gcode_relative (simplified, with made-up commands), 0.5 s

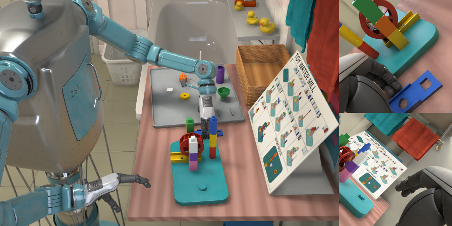R 310 -206 99, 60 30 -74, 66 34 67, 96, tips 15 -12 123, 21 106 124, 4 106 125. L 473 207 16, 0 0 -100, -22 98 0, 43, tips 15 -18 125, 21 -75 125, 4 -76 125. Base. Camera 578 -925 930, -16 79 -59, 98 18 -4

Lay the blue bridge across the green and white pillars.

T2 G91 G1 X0.0 Y0.0 Z0.0 A0.0 B0.0 C0.0 S16.8
T2 M100 (thumb) 0.0 -8.6 0.1
T2 M100 (index) 0.0 8.6 0.0
T2 M100 (middle) 0.0 9.0 0.0
